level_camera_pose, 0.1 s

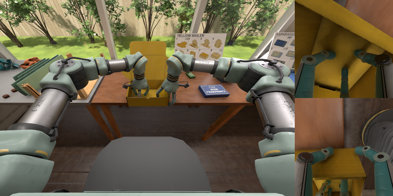R 117 445 419, -7 100 0, -52 -4 -85, 60, tips 0 -36 146, 33 19 147, -34 21 146. L -45 463 464, 0 100 2, -84 -1 54, 48, tips 0 35 146, 24 -16 144, -29 -14 145. Base. Head 0 46. Camera 1224, 0 72 69, 100 0 0
R529611355493600500448496415060t500500500i500500500m500500500 L489616366500600502416499554048t500500500i500500500m500500500 B500500500 E500500

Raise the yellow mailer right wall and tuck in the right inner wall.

R529612355493600500448497415048t500508499i492495498m507495499 L488620365500600500416500555058t500502500i507498502m497495502
